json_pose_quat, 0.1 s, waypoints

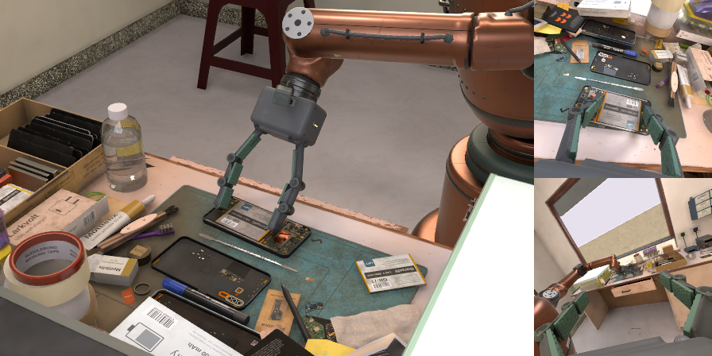R 571 -129 1073, 14 99 -7, 98 -15 -15, 138. L 645 628 790, 37 56 -74, 84 -54 0, 87. Camera 580 1456 1419, 4 -82 -57, -100 -4 -1
{"right": {"position": [0.571, -0.129, 1.073], "rotation": [0.486, -0.587, -0.437, -0.478], "gripper": 0.138}, "left": {"position": [0.645, 0.628, 0.790], "rotation": [0.170, -0.820, -0.446, -0.317], "gripper": 0.087}}

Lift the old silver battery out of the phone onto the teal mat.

{"left": {"position": [0.645, 0.628, 0.787], "rotation": [0.166, -0.823, -0.441, -0.317]}}
